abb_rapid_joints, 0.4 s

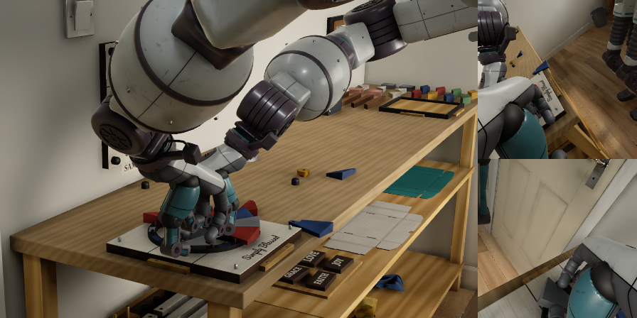R joints 91 -1 -106 98 35 -57 75, 492 365 40, -7 8 -99, 73 69 0, 16, tips 24 32 134, 26 81 136, 9 56 79. L joints 75 101 -89 115 126 -50 -91, 366 495 93, 0 1 -100, -15 99 0, 28, tips 24 -25 134, 25 -91 135, 8 -54 93. Torso joints 510. Base. Camera -402 1255 531, 65 -72 -27, -74 -67 2
T_ROB_R: MoveAbsJ [91.1,-0.6,-105.9,97.6,35.3,-57.3,75.3], vmax, fine, tool0;
T_ROB_R: g_MoveTo 16.3;
T_ROB_R: Set_thumb [24.3,31.9,134.3];
T_ROB_R: Set_index [25.8,81.4,135.6];
T_ROB_R: Set_middle [9.0,55.8,78.9];
T_ROB_L: MoveAbsJ [74.9,100.8,-88.7,115.5,125.5,-49.9,-90.9], vmax, fine, tool0;
T_ROB_L: g_MoveTo 27.7;
T_ROB_L: Set_thumb [24.2,-24.7,133.5];
T_ROB_L: Set_index [24.6,-91.5,135.3];
T_ROB_L: Set_middle [8.3,-54.2,93.3];
Set_torso [510.4];
Set_base [0.0,0.0,0.0];

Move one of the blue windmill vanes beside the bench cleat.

T_ROB_R: MoveAbsJ [90.9,-0.6,-106.0,97.5,35.1,-57.2,75.3], vmax, fine, tool0;
T_ROB_R: g_MoveTo 17.0;
T_ROB_R: Set_thumb [24.3,30.9,134.2];
T_ROB_R: Set_index [25.8,82.5,135.7];
T_ROB_R: Set_middle [9.0,55.9,79.0];
T_ROB_L: Set_thumb [24.2,-24.2,133.6];
T_ROB_L: Set_index [25.1,-91.3,134.7];
T_ROB_L: Set_middle [8.0,-54.1,93.2];
Set_base [0.0,0.1,0.0];
